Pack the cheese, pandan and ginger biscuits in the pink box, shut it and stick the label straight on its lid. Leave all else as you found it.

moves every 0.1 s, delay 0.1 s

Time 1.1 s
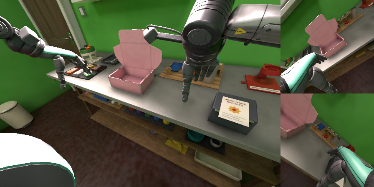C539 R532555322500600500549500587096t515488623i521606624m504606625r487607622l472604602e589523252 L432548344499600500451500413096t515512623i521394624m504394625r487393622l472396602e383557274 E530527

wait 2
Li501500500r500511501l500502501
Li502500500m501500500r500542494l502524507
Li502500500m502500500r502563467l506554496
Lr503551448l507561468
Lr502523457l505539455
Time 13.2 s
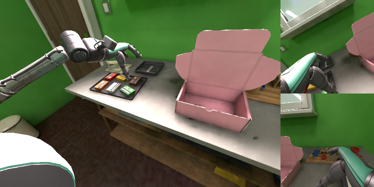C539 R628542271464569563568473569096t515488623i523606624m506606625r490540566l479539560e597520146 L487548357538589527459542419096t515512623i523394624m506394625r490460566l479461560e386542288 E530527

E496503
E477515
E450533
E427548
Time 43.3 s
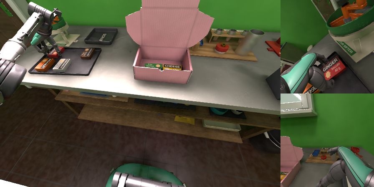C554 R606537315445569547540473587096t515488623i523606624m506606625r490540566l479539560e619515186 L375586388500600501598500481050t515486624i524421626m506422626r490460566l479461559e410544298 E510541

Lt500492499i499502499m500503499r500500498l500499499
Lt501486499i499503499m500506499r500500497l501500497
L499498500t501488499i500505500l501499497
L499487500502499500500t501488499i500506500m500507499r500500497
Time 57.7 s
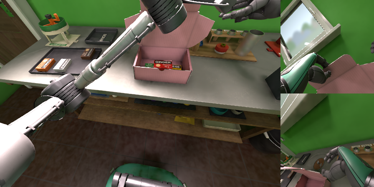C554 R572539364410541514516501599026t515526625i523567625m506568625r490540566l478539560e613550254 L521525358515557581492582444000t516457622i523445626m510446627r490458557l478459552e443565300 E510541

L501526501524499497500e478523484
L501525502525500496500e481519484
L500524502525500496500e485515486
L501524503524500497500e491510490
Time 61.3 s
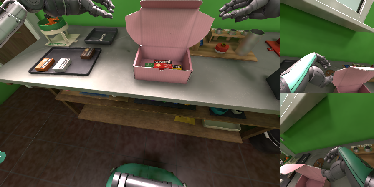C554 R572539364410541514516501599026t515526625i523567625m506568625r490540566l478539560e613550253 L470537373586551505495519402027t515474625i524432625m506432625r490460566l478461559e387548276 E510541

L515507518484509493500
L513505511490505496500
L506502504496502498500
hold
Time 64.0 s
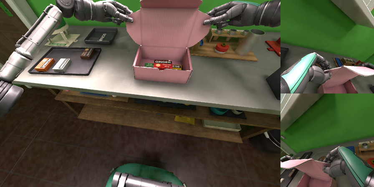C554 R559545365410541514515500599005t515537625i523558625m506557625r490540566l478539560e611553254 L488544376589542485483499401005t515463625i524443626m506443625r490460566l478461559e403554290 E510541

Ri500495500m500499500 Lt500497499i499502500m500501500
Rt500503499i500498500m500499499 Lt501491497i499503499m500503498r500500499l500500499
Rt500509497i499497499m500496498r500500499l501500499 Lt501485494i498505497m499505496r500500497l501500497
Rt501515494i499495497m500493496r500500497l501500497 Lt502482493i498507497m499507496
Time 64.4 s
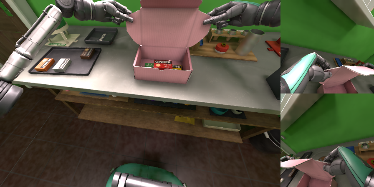C554 R559545365410541514515500599000t515539625i524554626m506555626r490540566l478539560e611553254 L488544376589542485484499401000t515461625i524446626m506446626r490460566l478461559e403554290 E510541

Rt501518493i498493496m499491496 Lr500500497l501499497
R500500499500504499500m499492496r500500497l501500497 L499500499500496500500i498508497m500508496r500500497l501500498
R500500495500512499500i498492497m499491496r500500497l501500497 L498500495501489500500l500500498
R499501491500519500500 L498500491501482500500r500500497l500500498
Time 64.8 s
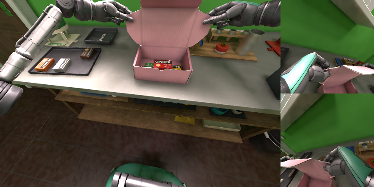C554 R559545365410542516517500598000t515541624i523555625m506554625r490540563l479539557e612553253 L488544376590542487486499401000t515459624i523445626m506445625r490460562l479460556e402554289 E510541

R498501488500523500500r500500497l500500498 L498501488501478500500
R496502488500525500500r500500497l500500498 L500502487500475500500t501484494m499509496r500499497l500499498
R495503488501526500500 L501502486500474500500
R494503487501526500500 L502503486501474500500
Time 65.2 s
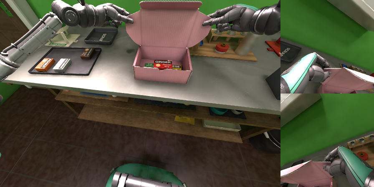C554 R558545362420542543547500588000t515541624i523554625m506555626r490540560l479539554e618550244 L488544373590542515516501401000t515458624i523446625m507444626r490460559l479460553e393552283 E510541

R492503487501527501500t503516494i499494498m499488494r500501498l500501499e494513505 L504503485501473499500t502485494i499507497m499511494r500499498l500499498e509514503
R489504487501529501500e488516515 L506503484501472499500e518517510
R487504486501529501500e481518524 L509504482501471499500e528519516
R483505486501527501500t504514495r499501499l500501499e474519531 L512504481501473498500t503486495m498514493r500498499
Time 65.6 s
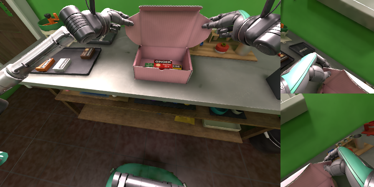C554 R556545357443541571578498563000t514542624i523553625m506557627r490540557l479540552e616554245 L488544368577540549553503415000t514457624i524446625m507442627r490459557l478458551e396557283 E510541

R479506487501524501500e470518533 L516505480501477498500
R477506488501519501500m500486493r500501499l500501499e470515532 L518505481501481499500
R476506490501512501500e474511525 L519506483501487499500
R478509491501507500500i498492496m500489494r500502499 L518508484501493499500m500510495
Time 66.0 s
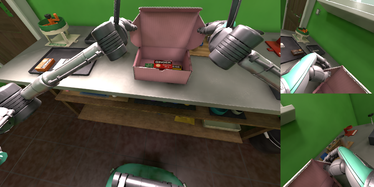C554 R551547351471538588595498532000t515542624i524555626m505555626r490541556l478541551e606561257 L492546361557536574579502439000t515458624i524446625m506445625r490457556l478458551e410564290 E510541

R482513488503504500500 L514513483502497500500
R485519484504501499500 L510519481504499500500
R488525483505499499500 L507525480505501499500
R491529484505498499500 L505529482505502499500
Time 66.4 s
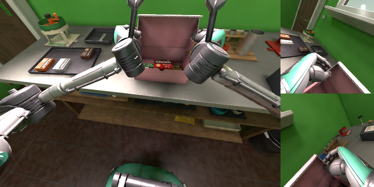C554 R545550346479532592597496523001t517542624i524558626m507557626r490543556l478541551e601565260 L495549354550530581584504446001t516458624i525442626m507444626r490457556l478458551e416568291 E510541

R492530487504497499500t500514495i498488497e499522480 L504530486505503500500
R493530491504498499500e496526479 L504529490504503500500e494517483
R494528494504498499500e495522481 L504528493503502500500e497518483
R495525497503498499500 L504525494503502500500e498516484
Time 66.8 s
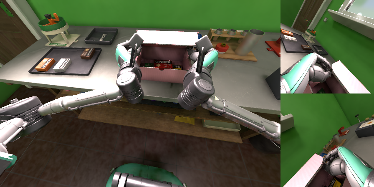C554 R543560340480523595597492523001t517541625i525559627m506556626r490543556l478541551e601574252 L495559347551521584584508447002t516459625i525441626m507444626r490457556l478458551e412574285 E510541

R496517499 L505517497e499512487
R498508501 L504508500e501508493
R502494505496498500500 L501494505496502502500
R504485507493498501500 L499485509493502502500
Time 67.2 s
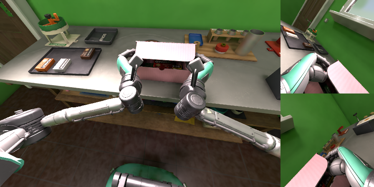C554 R543566338480519596597490522001t517541625i525559627m506555626r490543556l478541551e600577248 L495564345551517584584509447002t516459625i525441626m507444626r490457556l478458551e412579279 E510541

R504483507493498501500t499515494i496486494m499490495 L499483509493502502500t500485494i497514495
R503486505495498500500 L499486506495502501500
R501492503497499500500
Rt500516494i499489496
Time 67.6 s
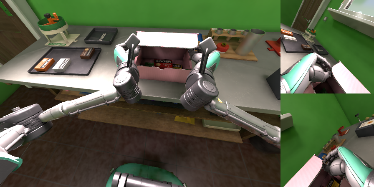C554 R545559340479525594597493524000t516540625i523556626m506554625r490543556l478541551e601575250 L493558348551524582584507446000t516460625i525444626m507445625r490457556l478458551e412577281 E510541

L501500500
hold
Rt500511497i498493498m500495498 Lt500489497i498507498m499505498
Rt500503499i499498499m500499499 Lt500497499i499502499m500501499
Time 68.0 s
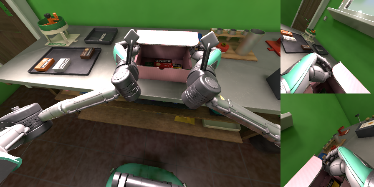C554 R545559340479526594597493524000t516540625i525556626m506554625r490543556l478541551e601574250 L493558348552524582584506446000t516460625i525444626m507446625r490457556l478458551e412577282 E510541

Rt500499500i499501500m500501500 Lt500501500i500499500m500499500
Rt500498500i500501500m500501500 Lt500502500i500499500m500499500
Rt499498500i500501500m500502500 Lt500502500i500499500m500498500
Rt500497500i500502500m500502500 Lt500503500i500499500m500497500
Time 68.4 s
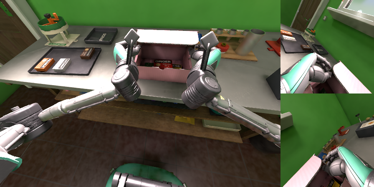C554 R545559340478526594597493524003t517539625i524558626m506555625r490543556l478541551e601574251 L493558348552524582583506445004t516462625i525441626m507444625r490457556l478458551e412577282 E510541

Rt499493500i500507500m500507500r500499502l500499501 Lt500507500i500494500m500493500r500501502l500501501
Rt499488500i499511499m500512500r500497503l501497503 Lt499512500i500490498m500488500r500504503l501502505
Rt499484499i499515499m500516500r500498506l501498505 Lt499515499i498485498m500485500r500501505l500501504
Rt500483499i500516499m500517500r500499504 Lt499517499i498484499m500483500r500501503l501502504
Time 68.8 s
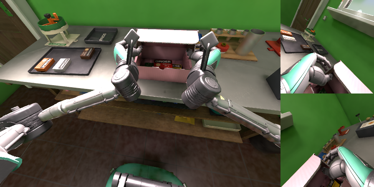C554 R545559340478526594597493525021t515529625i524567626m506565625r490541558l478539553e601574251 L493558348552525582583507445022t516471625i525434625m507434625r490459558l478460553e412577282 E510541

Rt500482500i500517500m500518500 Lt500518499i499484500m500483500r499499505l500501504
Rt500482500i500517500m501518500r500500502l500501503 Lt500518500i500484500m500483500l501501504
Rt500483500i500515500m501516500l500500504 Lt500518500i500484500m500483500r500499503
Ri500508500m500509500r500500502l500500503 Lt500515501i500483500m499483500r500500502
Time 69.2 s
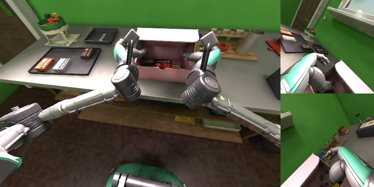C554 R545559340478526594597493525066t515508625i524589626m506588625r490541562l479540557e601574250 L493558348552525582583507445065t515492624i524412625m507413625r490459564l479461558e412577282 E510541

Rm500504500r500500502 Lt500515500i500485500m499484500l500500501
Rr500500502 Lt500512498
Rr500500502 Lr500501501
Li500499500
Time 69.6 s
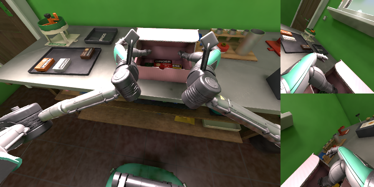C554 R545559340478526594597493525080t515499624i524594626m506594625r490540565l478539559e601574250 L493558348552525582583507445096t515510623i524395624m506395625r490459565l479461560e412577282 E510541

Lt500501500
hold
hold
hold
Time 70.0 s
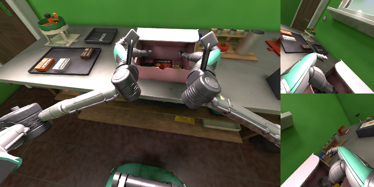C554 R545559340478526594597493525080t515499624i524594626m506594625r490540566l478539559e601574250 L493558348552525582583507445096t515512623i524394624m506394625r490460566l478461560e412577282 E510541

R500500497 L499499497
R501499489 L496499490
R503497481499499499500 L491498483499501501500e488496495
R507491476496495497500 L484496481495504504500
R510485478492490495500e527478481 L480494486491509508500
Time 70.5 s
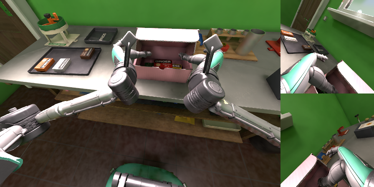C554 R545559336478527594597493525080t515499624i524594626m506594625r490540566l478539559e603574248 L492557344553525581583507444096t515512623i524394624m506394625r490460566l478461560e410576280 E510541

R513480488488485493500e532466481 L480493497488514512500
R515476498485481491500 L481493507486516514500
R514475503484480490500 L481493512485517514500
R512473504484480490500 L482493513484518514500
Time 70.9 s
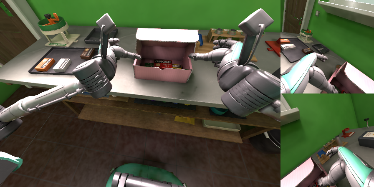C554 R550552330463544582588489546080t515499624i524594626m506594625r490540566l478539559e615562240 L484556342560546565570509429096t515512623i524395624m506394625r490460566l478461560e395566277 E510541

R507471506484480490500 L483494514485520514500
R502468509484479490500 L485495517487521513500
R495465514484479490500 L488498521489523510500
R487462519484479490500 L492501525491525508500
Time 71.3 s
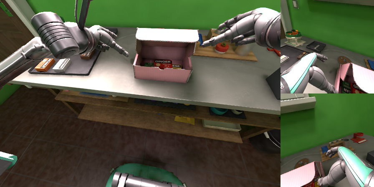C554 R553540332451567556569491572080t515499624i524594626m506594625r490540566l478539559e620549240 L477555347562570535546505411096t515512623i524395624m506394625r490460566l478461560e386553274 E510541

R480464522484479490500 L496505530495526504500
R474469526485480490500 L500508534498527501500
R466481530486482490500e460469550 L502510535499527499500
R459493533488484491500 L504511535500527497500
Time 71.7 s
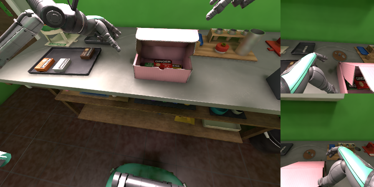C554 R545526340450584523543501590080t515499624i524594626m506594625r490540566l478539559e609540262 L475556358563577505509499400096t515512623i524395624m506394625r490460566l478461560e389552277 E510541

R457505534490488493500 L507512534500527497500
R457514534492490495500 L512516531499527496500
R457517534494491495500 L520521523498527493500
R460517532494492496500 L526524513497524492500
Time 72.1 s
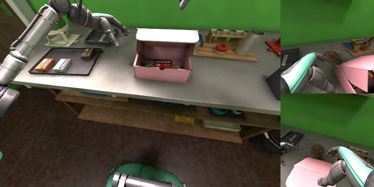C554 R528527353457590498524513596080t515499624i524594626m506594625r490540566l478539559e590530279 L478561372564574478469498405096t515512623i524395624m506394625r490460566l478461560e403556289 E510541

R467513526495494496500 L527523503497517492500
R476510519497496497500 L522518497498511493500
R488506509 L511510496499505496500
R498502503 L503503498
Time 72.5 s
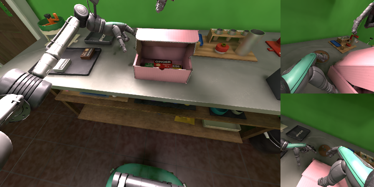C554 R513532363464592486515520597080t515499624i524594626m506594625r490540566l478539559e571525286 L488570374563565457444500417096t515512623i524395624m506394625r490460566l478461560e419558297 E510541

hold
hold
R500501500
L500500500
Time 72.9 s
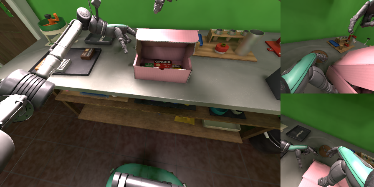C554 R512533364464592487515520597080t515499624i524594626m506594625r490540566l478539559e570525286 L489571374563564456443500418096t515512623i524395624m506394625r490460566l478461560e420559297 E510541

R499503496 L503502498
R499508490 L506506495
R498513484 L510510491
R497516480e518514496 L512511489e494508495
